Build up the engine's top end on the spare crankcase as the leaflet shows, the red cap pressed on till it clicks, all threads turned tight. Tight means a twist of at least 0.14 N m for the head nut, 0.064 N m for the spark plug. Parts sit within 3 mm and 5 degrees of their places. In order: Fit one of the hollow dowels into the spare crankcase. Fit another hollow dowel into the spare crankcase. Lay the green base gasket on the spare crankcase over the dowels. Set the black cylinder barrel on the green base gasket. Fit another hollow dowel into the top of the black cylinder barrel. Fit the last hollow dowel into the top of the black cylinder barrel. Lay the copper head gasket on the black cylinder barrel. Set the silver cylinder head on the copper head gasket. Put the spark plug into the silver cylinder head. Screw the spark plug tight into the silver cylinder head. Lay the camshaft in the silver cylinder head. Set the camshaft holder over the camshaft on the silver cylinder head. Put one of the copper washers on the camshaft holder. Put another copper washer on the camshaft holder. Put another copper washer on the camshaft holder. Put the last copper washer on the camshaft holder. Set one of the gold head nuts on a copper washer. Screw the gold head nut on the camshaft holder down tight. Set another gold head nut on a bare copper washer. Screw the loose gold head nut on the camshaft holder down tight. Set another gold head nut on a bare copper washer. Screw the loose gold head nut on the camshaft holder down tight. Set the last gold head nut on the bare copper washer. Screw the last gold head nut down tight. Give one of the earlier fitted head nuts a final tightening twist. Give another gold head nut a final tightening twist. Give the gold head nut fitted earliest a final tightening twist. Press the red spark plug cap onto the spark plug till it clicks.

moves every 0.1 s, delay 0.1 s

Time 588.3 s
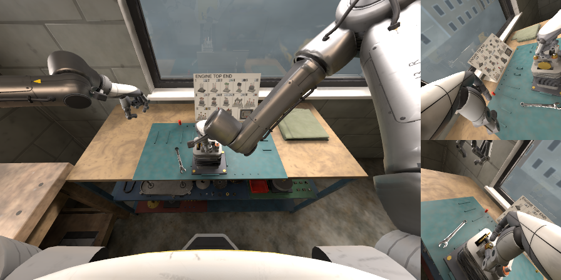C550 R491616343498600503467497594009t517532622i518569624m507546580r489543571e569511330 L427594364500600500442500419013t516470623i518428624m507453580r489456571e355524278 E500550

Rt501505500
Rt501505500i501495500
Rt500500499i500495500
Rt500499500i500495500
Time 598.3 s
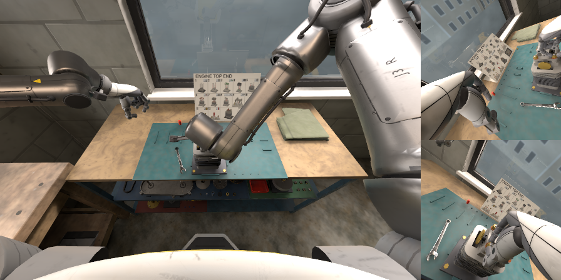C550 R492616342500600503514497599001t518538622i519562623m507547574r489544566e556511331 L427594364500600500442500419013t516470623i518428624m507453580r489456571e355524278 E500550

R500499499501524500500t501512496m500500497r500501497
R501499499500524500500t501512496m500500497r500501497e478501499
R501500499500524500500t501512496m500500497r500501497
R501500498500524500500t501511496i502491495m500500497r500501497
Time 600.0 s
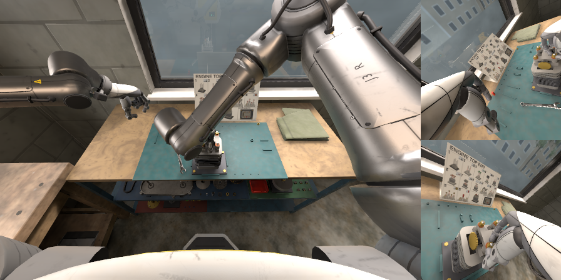C550 R492616342503600502571496570009t517532622i519567623m507548570r489545562e542514331 L428594364500600500442500419013t516470623i518428624m507453580r489456571e356524278 E500550

Ri499501501m500500507r500499506
Rm500501505r500500504
Rm500501504r500500503
hold
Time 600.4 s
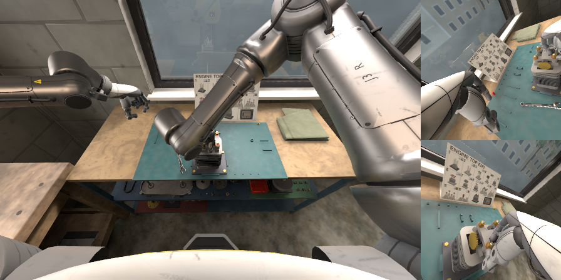C550 R492616342503600502571496570010t517532622i518570624m507547578r489543570e542514331 L428594364500600500442500419013t516470623i518428624m507453580r489456571e356524279 E500550

hold
R501500499500486500500e507497500
R502500500500471500500
R502499499500464501500
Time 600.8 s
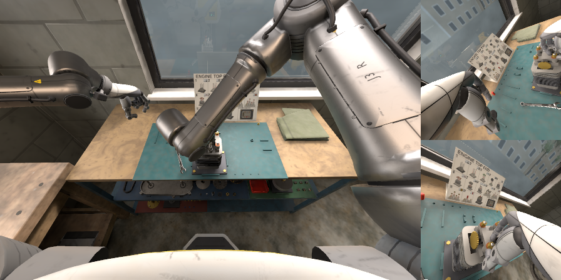C550 R492616342503600503555496583010t517532622i518570624m507547580r489543571e545512331 L428594364500600500442500419013t516470623i518428624m507453580r489456571e356524278 E500550

R502499498500464501500e527495501
R502499499500464501500
R502499499500466501500t500502500i500497500
R502500498500478501500t501505500i501494500
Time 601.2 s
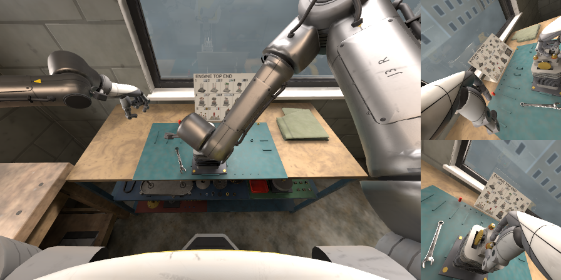C550 R492616343501600503507497600010t517532622i518570624m507547580r489543571e557511331 L428594364500600500442500419013t516470623i518428624m507453580r489456571e356524279 E500550

Rt501505500
Rt501506500i501494500
R500499499t500501500i500494500
Ri500494500
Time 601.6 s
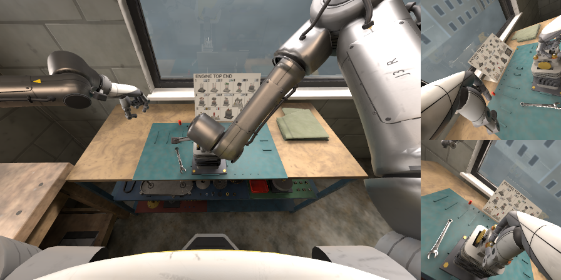C550 R492616342500600503500497600002t517537623i519563625m507547580r489543571e560512331 L427594364500600500442500419013t516470623i518428624m507453580r489456571e356524278 E500550

Rt500504498i500497498
Rt501509497i501494496m500500498r500501498
Rt501515495i502489493m500500496r500500497
Rt502515495i503487493r500500497
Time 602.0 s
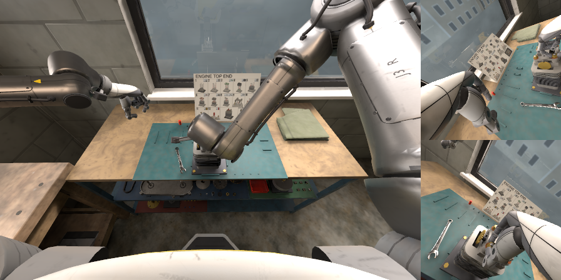C550 R492616342500600503500497600002t517537623i519562624m507547578r489544569e560512331 L428594364500600500442500419013t516470623i518428624m507453580r489456571e355524278 E500550

R501499499500501500500t501513496i502489494m500500497r500500497
R501499499500509500500t501509497i501492496m500500497r500500497
R500499499500517500500t501510497i501491496m500500497r500500497e481499500
R500499499501520500500t501511496i502490495m500500497r500501497
